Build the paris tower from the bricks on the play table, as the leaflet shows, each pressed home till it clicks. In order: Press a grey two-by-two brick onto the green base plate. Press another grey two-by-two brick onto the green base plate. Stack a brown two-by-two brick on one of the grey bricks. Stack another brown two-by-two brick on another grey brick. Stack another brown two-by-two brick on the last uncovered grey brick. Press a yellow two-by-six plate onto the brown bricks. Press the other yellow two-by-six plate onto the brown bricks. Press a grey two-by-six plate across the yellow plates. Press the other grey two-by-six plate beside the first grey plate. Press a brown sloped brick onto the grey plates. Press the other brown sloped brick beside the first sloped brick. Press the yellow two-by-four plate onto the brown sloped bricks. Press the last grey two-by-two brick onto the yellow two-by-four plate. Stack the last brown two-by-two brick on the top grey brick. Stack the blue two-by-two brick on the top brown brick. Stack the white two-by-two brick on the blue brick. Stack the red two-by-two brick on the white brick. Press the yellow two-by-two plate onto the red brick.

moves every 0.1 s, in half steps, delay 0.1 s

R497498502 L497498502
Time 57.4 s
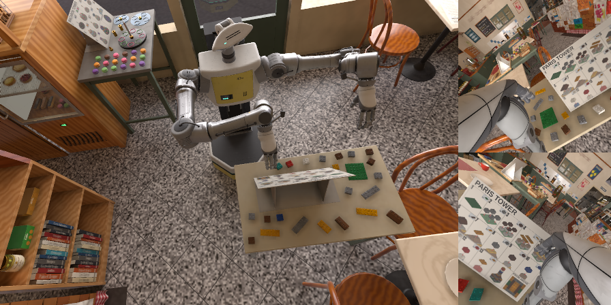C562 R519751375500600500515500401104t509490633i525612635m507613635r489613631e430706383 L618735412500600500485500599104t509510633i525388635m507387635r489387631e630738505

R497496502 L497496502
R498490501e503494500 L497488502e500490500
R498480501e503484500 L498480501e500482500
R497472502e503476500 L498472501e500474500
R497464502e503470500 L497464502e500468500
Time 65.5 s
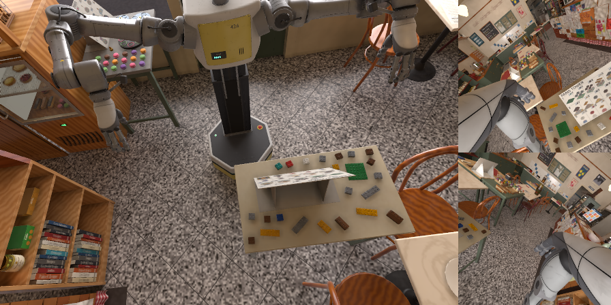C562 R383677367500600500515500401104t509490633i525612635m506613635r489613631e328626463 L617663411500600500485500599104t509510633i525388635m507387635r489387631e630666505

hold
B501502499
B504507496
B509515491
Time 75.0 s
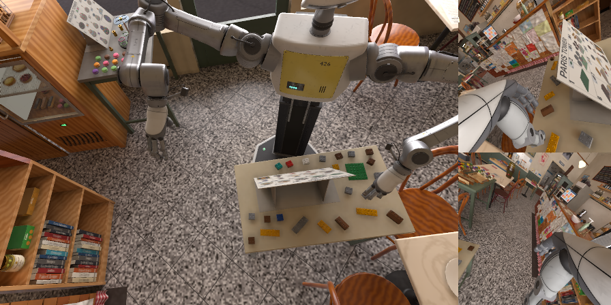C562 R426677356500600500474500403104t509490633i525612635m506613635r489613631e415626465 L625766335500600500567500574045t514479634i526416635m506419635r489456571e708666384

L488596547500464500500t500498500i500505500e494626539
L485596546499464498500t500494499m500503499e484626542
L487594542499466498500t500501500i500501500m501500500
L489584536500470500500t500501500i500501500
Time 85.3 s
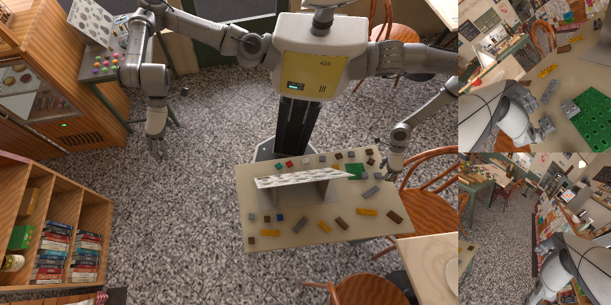C562 R426677356500600500474500403104t509490633i525612635m506613635r489613631e414626465 L663803368500600500502500600040t514477634i525422635m507421635r489456572e710687425

L500528503499504498500
L500526503
L500522503500500500500t500497500i500501500m500502500
L500516503t501494500i500505500m500505500
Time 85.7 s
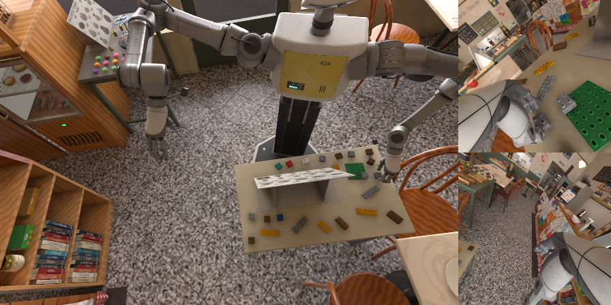C562 R426677356500600500474500403104t509490633i525612635m506613635r489613631e414626465 L663808367500600499505501600039t514477634i525422635m507421635r489456572e709693427

L501510502
L501506502t501495500i500505500m500505500
L501504502t501495500i500505500m500505500
Lt500499500i500501500m500501500
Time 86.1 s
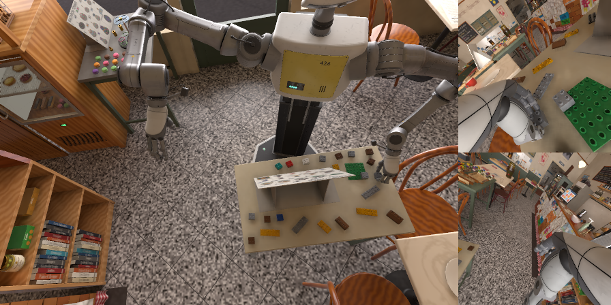C562 R426677356500600500474500403104t509490633i525612635m506613635r489613631e414626465 L663811368500600500504500600030t515472635i526426635m507426636r489456572e708694427

Lt501487497i499506499m500505498r500500498
Lt503474491i498511496m500511495r500500497
Lt504466486i498516494m499516493r500500497
L501496502t503467487i498516495r500500497e503494490
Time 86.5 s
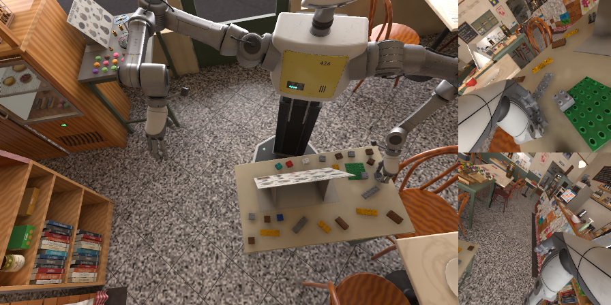C562 R426677356500600500474500403104t509490633i525612635m506613635r489613631e414626465 L663811368500600500504500600026t515469634i525427635m507427635r489456569e708694427

L500480500t503467488i498518495m499517494r500500497
L498462501t503468488r500500497
L491448512t503468487r500500497
L478440521500498500500t503467487r500499497
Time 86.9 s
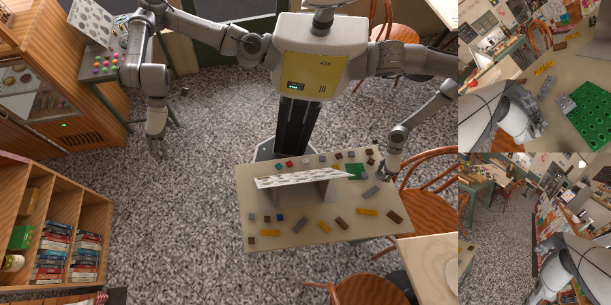C562 R426677355500600500474500403104t509490633i525612635m506613635r489613631e414626465 L662804368500600500504500600026t515469634i525428635m507428635r489456565e710688425

L457450542500494500500t503467487m499516493r500499497e506476508
L437468560500494500500t503467487r500499497e496506525
L432488563500494500500t503467487e487532540
L441504554500494500500t503467487r500499498e481544542
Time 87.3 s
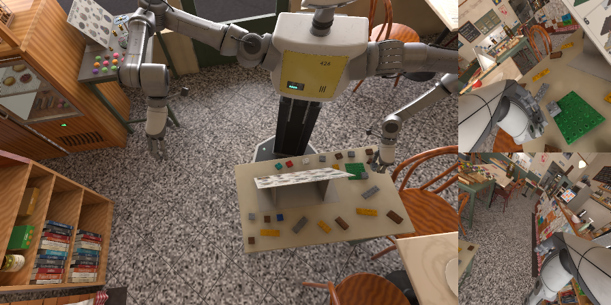C562 R426677356500600500474500403104t509490633i525612635m506613635r489613631e414626465 L651796379500600500500500600026t515469634i525428635m506428635r489455562e710687430

L460518537t503467487e481542532
L478528521t503467487r500499499e484536519
L493526508t503467487
L498518501t503467487
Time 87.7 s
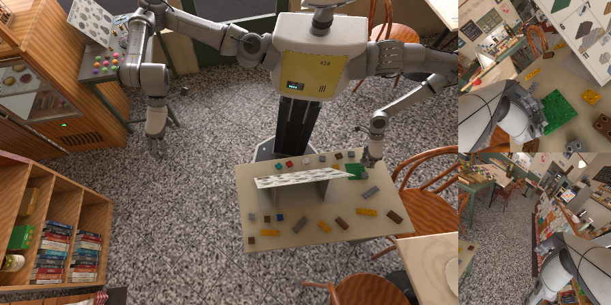C562 R426677356500600500474500403104t509490633i525612635m506613635r489613631e414626465 L645801384500600500499500600026t515469634i525428635m506428635r489454560e706695435

Lt503467487
L501502502t503467487
Lt503467487
Lt502467487
L501500502t502467487
L501508502t502467487
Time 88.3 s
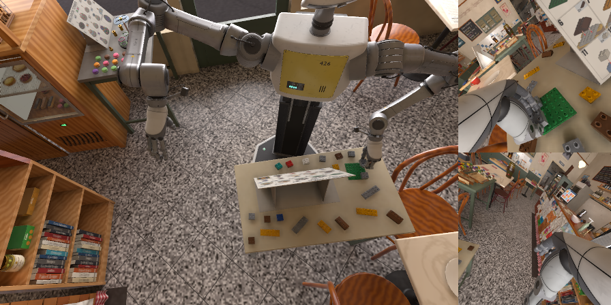C562 R426677356500600500474500403104t509490633i525612635m506613635r489613631e414626465 L645802384500600500499500600026t515469634i525428635m506428635r489454560e706696435

L501518502t502467487
L501522502t502467487
L501520502t502467487
L500514503t502467487
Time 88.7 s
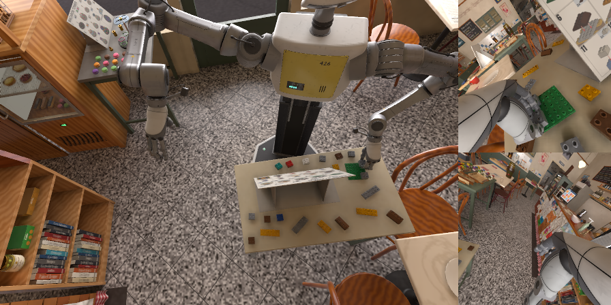C562 R426677356500600500474500403104t509490633i525612635m506613635r489613631e414626465 L645806384500600500499500600026t515469634i525428635m506428635r489454560e705699436

L501510502t502467487
L501506502t502467487
Lt502467487
L502500499t502467487
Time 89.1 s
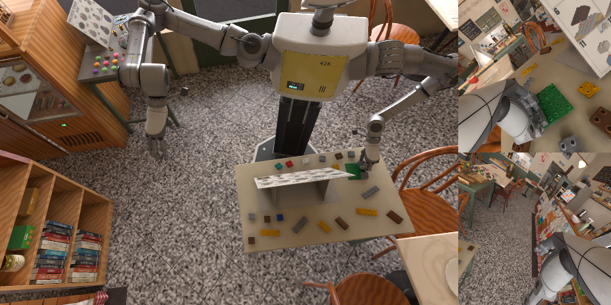C562 R426677356500600500474500403104t509490633i525612635m506613635r489613631e414626465 L645808384500600500499500600026t515469634i525428635m506428635r489454560e704700437

Lt502467487
L503500500t502467487
L505500504t502467487
L502500506t501467487
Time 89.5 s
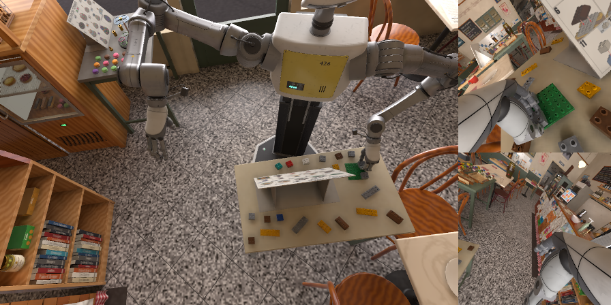C562 R426677356500600500474500403104t509490633i525612635m506613635r489613631e414626465 L645808384500600500499500600026t515469634i525428635m506428635r489454560e704700436

L498500507t501467487
L495500504t501467487
L496500498t501467487
L500500497t501467487
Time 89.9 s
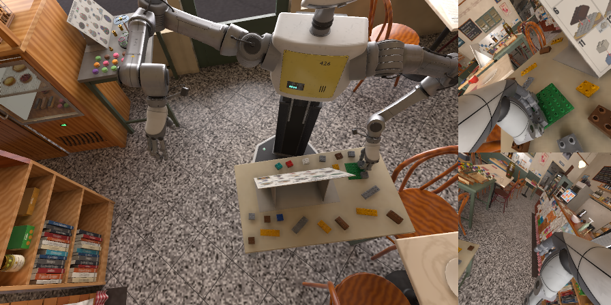C562 R426677356500600500474500403104t509490633i525612635m506613635r489613631e414626465 L645808385500600500499500600026t515469634i525428635m506428635r489454560e704701437

L503500500t501467487
L504504502t501467487
L503510500t501467487
L501512502t501467487e498506494
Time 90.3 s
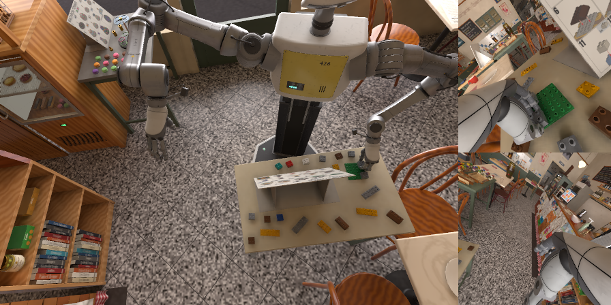C562 R426677356500600500474500403104t509490633i525612635m506613635r489613631e414626465 L645809384500600500499500600025t515469634i525428635m506428635r489454560e704701437

L501514502t501467487
L503512500500502500500t501467488
Lt501467487m500515494
Lt501467487
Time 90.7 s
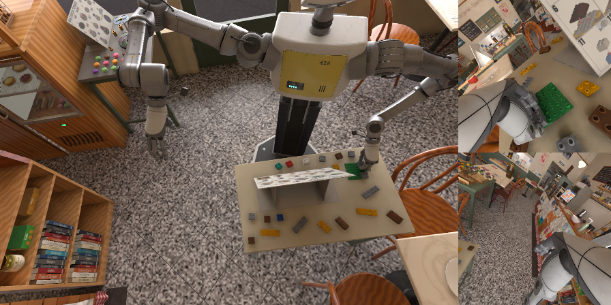C562 R426677356500600500474500403104t509490633i525612635m506613635r489613631e414626465 L645810384500600500500500600025t515470634i525428635m506428635r489454560e704701436

Lt501467487
Lt500475491i499513496m499511496
L501502502t500491498i500504499m500504499
L501498502t500501500i500499500m500499500
L501498502
Li500499500m500499500
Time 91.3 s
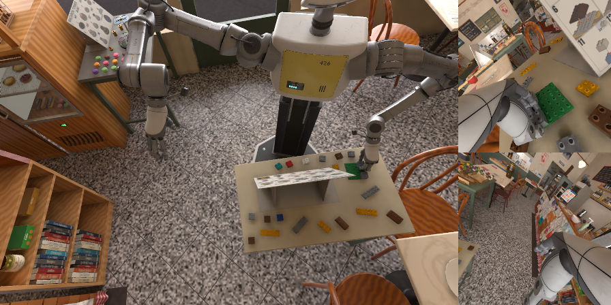C562 R426677356500600500474500403104t509490633i525612635m506613635r489613631e414626465 L645809384500600500499500600029t515472634i525427635m507427635r489454560e704701436

L501498502t500500499i500499500
Lt500502500i500497500m500497500
Lt499504500i499496500m500496500
hold
Li500499500m500499500r500501504
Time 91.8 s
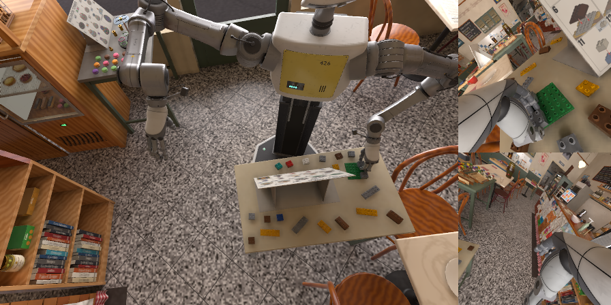C562 R426677356500600500474500403104t509490633i525612635m506613635r489613631e414626465 L645809384500600500500500600037t514475634i525422635m507423635r489454560e704701436

L500496500t500502500i501499500m500499500r500501506
L500482500r500501507
L498464501r500501506
L485450506500502500500r500501505
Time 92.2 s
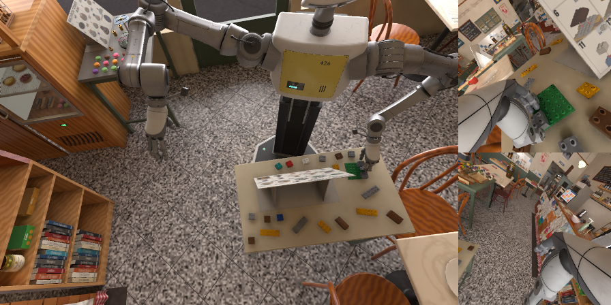C562 R426677356500600500474500403104t509490633i525612635m506613635r489613631e414626465 L644805384500600500500500600039t514477634i526422635m507422635r489455568e705698436

L464446512500504500500r500501503e506486498
L433458518500508500500r500501502e492518503
L407474523498510501500e475550514
L396484525498510501500e462570519
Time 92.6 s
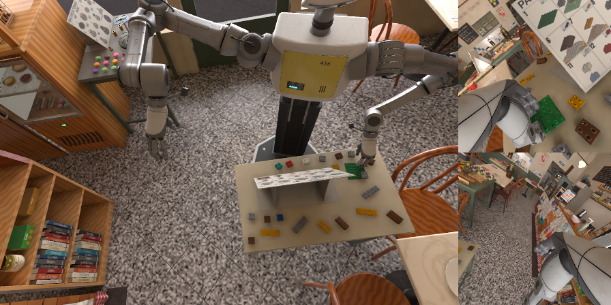C562 R426677356500600500474500403104t509490633i525612635m506613635r489613631e414626465 L631796388500600500505500600039t514477634i526421635m507422635r489457571e704701437

L394488525500510500500e453576520
L395492524500512500500e446578521
L398494524501512502500e442576519
L410502523501510502500e442570513
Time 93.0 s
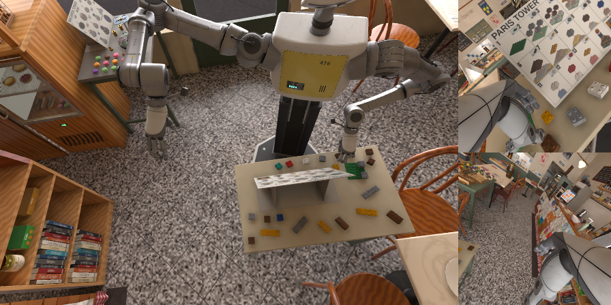C562 R426677356500600500474500403104t509490633i525612635m506613635r489613631e414626465 L608794393500600499513501599039t514477634i526421635m507422635r489457571e692718442

L424508519501508502500e447558510
L451520512501506502500e461538504
L475530506e474524499
L490526503
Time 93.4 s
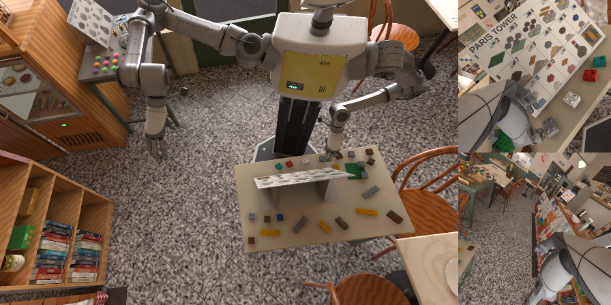C562 R426677356500600500474500403104t509490633i525612635m506613635r489613631e414626465 L596799396500600500517500599039t514477634i526421635m507422635r489457571e683728443

L498516501
L503508500
hold
hold
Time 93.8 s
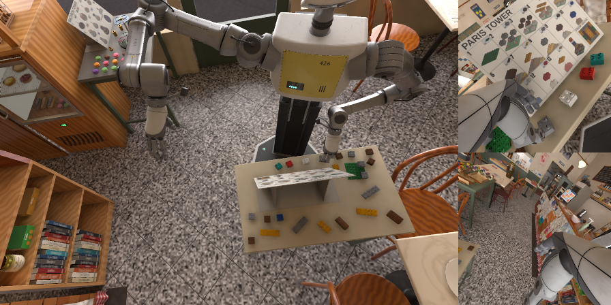C562 R426677356500600500474500403104t509490633i525612635m506613635r489613631e414626465 L596801396500600500517500599039t514477634i526421635m507422635r489457571e682728443

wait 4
L503500500
hold
hold
L504510502
L505522504
L504528502
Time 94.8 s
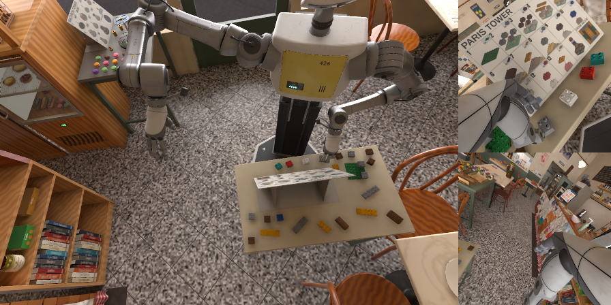C562 R426677356500600500474500403104t509490633i525612635m506613635r489613631e414626465 L596803396500600500517500599039t514477634i526421635m507422635r489457571e682728443

L503528500500502500500
L503526500
L503522500t500498500i500502500m500501500
L501516502t501495500i500505500m500505500e498504494
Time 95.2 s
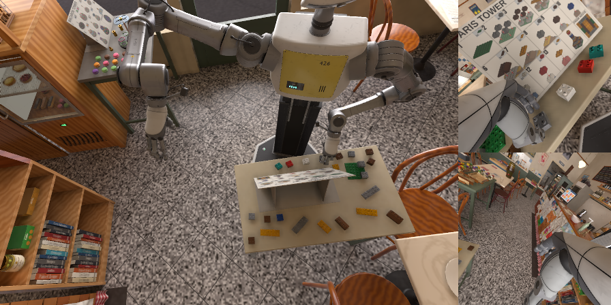C562 R426677356500600500474500403104t509490633i525612635m506613635r489613631e414626465 L596809396500600500518500598039t514477634i526421635m507422635r489457571e681730442

L503512500e500504493
L503506500t501496500i500505500m500505500e499502496
Lt501497500i500505500m500505500
L501502502t500501500i500505500m500505500
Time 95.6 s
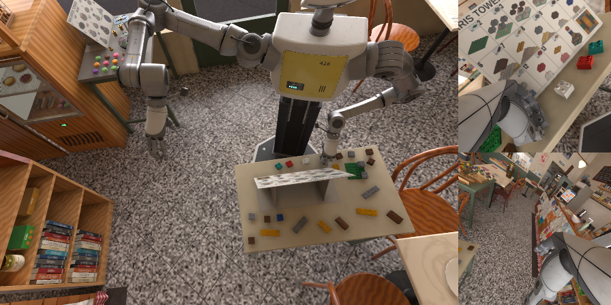C562 R426677356500600500474500403104t509490633i525612635m506613635r489613631e414626465 L596811396500600500518500598030t515473634i526427636m507427635r489457571e681730442

Lt500494499i499503499m500502499
Lt502480495i499508498m499507497r500500497
Lt504467489i498512496m499512495
L503496500t504466487i498515495m499514494r500500497
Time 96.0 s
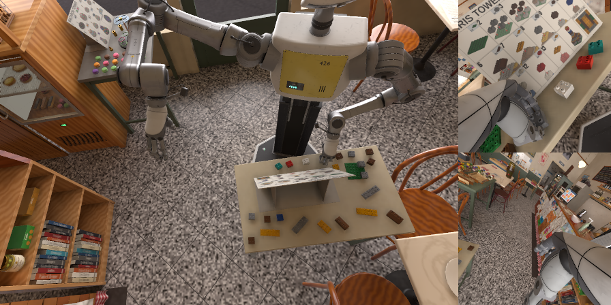C562 R426677356500600500474500403104t509490633i525612635m506613635r489613631e414626465 L596811396500600500518500598027t515472634i526429635m507428635r489457570e681730442

L503482500t504466487i498517494m499516493r500500497
L504466502t503467487r500500497
L507454502500508500500t503468488r500500497
L513450500498518501500t503467488r500500497e536470478
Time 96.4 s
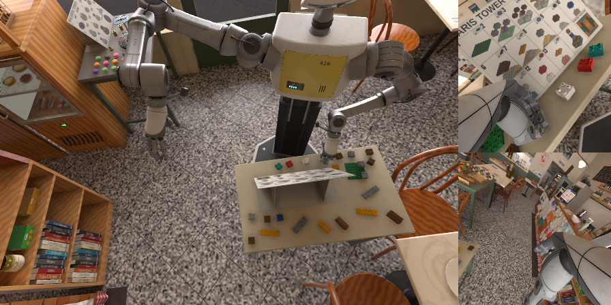C562 R426677356500600500474500403104t509490633i525612635m506613635r489613631e414626465 L597806396500600500519500598026t515470634i526429635m507428635r489457566e683728442

L524458499498526501500t503467488r500499497e551458462
L536472498500532500500t503467488r500499497e558448451
L542484496500534500500t503467488e559442446
L545488496500534500500t503467488r500499498
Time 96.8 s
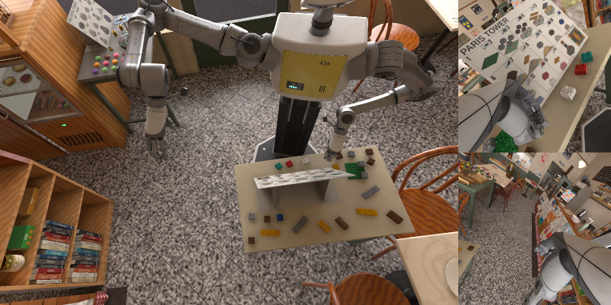C562 R426677356500600500474500403104t509490633i525612635m506613635r489613631e414626465 L602798395500600500539500592026t515470634i526429635m507429635r489456562e695717432

L545492496501534502500t503467488
L544496495501534502500t503467488m500516494r500499499
L544498492500534500500t503467487r499498499
L543498488500534500500t503467487m499516494
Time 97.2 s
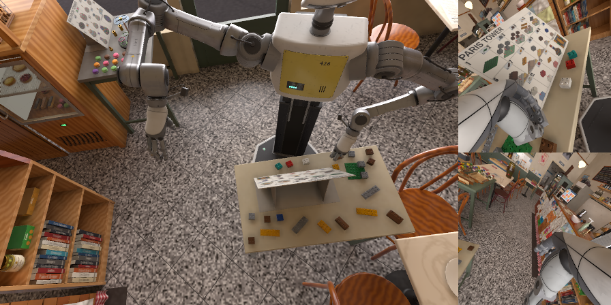C562 R426677356500600500474500403104t509490633i525612635m506613635r489613631e414626465 L611797394500600500561500579026t515470634i526429635m507429635r489455561e704704421

L540496480501534502500t503467488
L536496475501534502500t503467488
L533496470500536500500t503467487e514452442
L529498468500536500500t503467487e510458443
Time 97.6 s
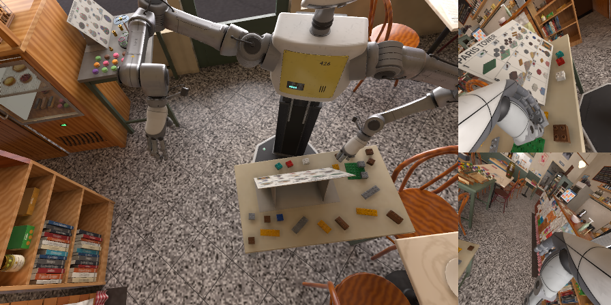C562 R426677356500600500474500403104t509490633i525612635m506613635r489613631e414626465 L619796389500600500579500561026t515470634i526429635m507429635r488453560e709692410

L524496465501534502500t503467487
L522496463501534502500t503467487
L518498461500534500500t503467488
L516498461500534500500t502467487
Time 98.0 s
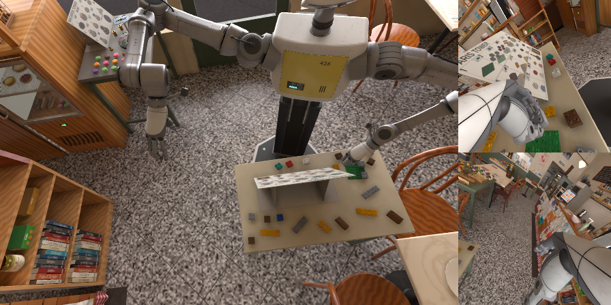C562 R426677356500600500474500403104t509490633i525612635m506613635r489613631e415626465 L624796381500600499593500538026t515470634i526429635m507429635r488453560e709686400

L514500459500534500500t502467487
L514502459500534500500t502467487
L515506464502530499500t502467487
L514512469502524499500t502467487
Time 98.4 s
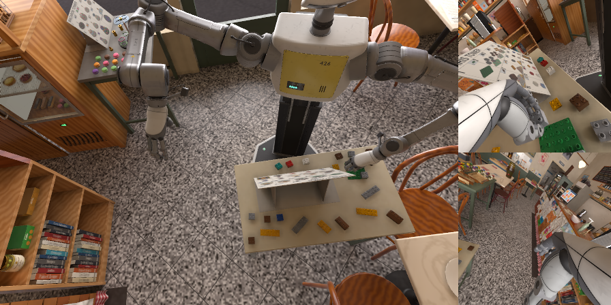C562 R426677356500600500474500403104t509490633i525612635m506613635r489613631e415626465 L627796372500600499599500513026t515470634i526429635m507429635r488453560e708684391

L509522478500516500500t502467487
L505528486500510500500t502467487
L504522495t502467487
L503514500500502500500t502467487
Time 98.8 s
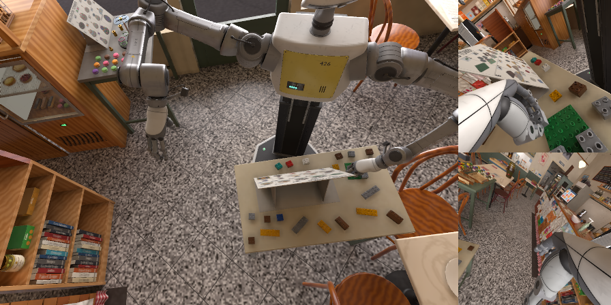C562 R426677356500600500474500403104t509490633i525612635m506613635r489613631e415626465 L629801368500600500600500502026t515470634i526429635m507429635r488453560e706688390

L501506502t502467487
Lt502467487
Lt502467487
Lt502467487
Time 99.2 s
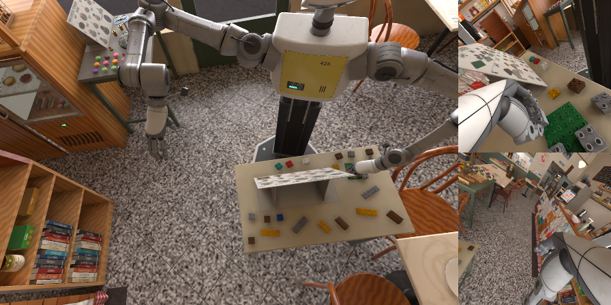C562 R426677356500600500474500403104t509490633i525612635m506613635r489613631e415626465 L629802368500600500600500501026t515470634i526429635m507429635r488453560e706689390

Lt502467487
Lt502467487
Lt502467487
L498500501t502467487
Lt502467487
Lt502467487
L501498502t502467487
Lt501467487
L501504502t501467487
L501514504t501467487
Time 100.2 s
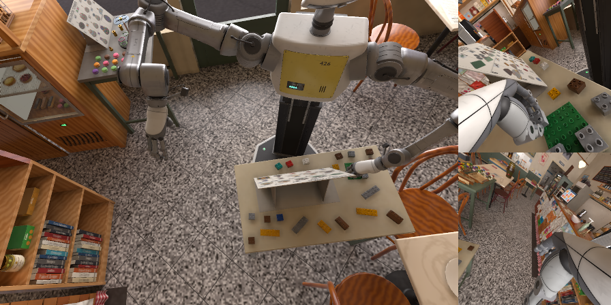C562 R426677356500600500474500403104t509490633i525612635m506613635r489613631e415626465 L629802368500600500600500501026t515470634i526429635m507429635r488453560e706690390

L501520504500502500500t501467487
L501520504t501467487
L501516502t501467487
L501512502t501467487
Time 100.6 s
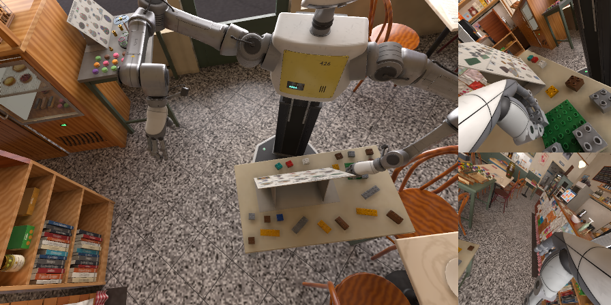C562 R426677356500600500474500403104t509490633i525612635m506613635r489613631e415626465 L629807368500600500600500500026t515470634i526429635m507429635r488453560e705693391

L500508503t501467487
L501504502t501467487
L501502502t501467487
L498500501t501467487
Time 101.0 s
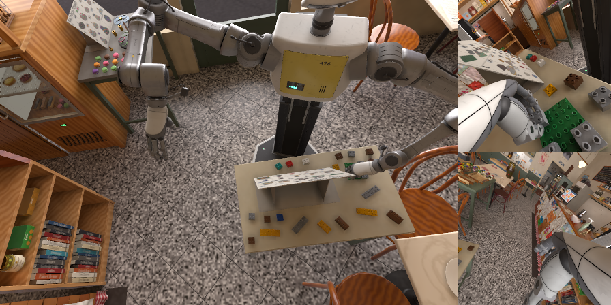C562 R426677356500600500474500403104t509490633i525612635m506613635r489613631e415626465 L629808368500600500600500500026t515470634i526429635m507429635r488453560e704695391

Lt501467487
L502500499t501467487
L504500499t501467487
L505498504t501467487
